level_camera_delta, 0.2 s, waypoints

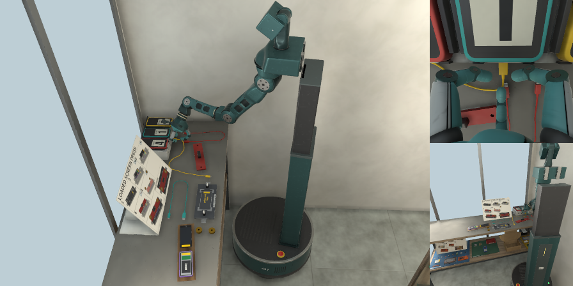R -293 1616 1729, -19 98 -2, 56 12 82, 33, tips 0 -26 137, 24 14 137, -18 10 136. Base. Camera 1646, -3 69 72, 100 5 0

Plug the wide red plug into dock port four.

R525487503499501500498t500504500i496497500m497501501 B500500500
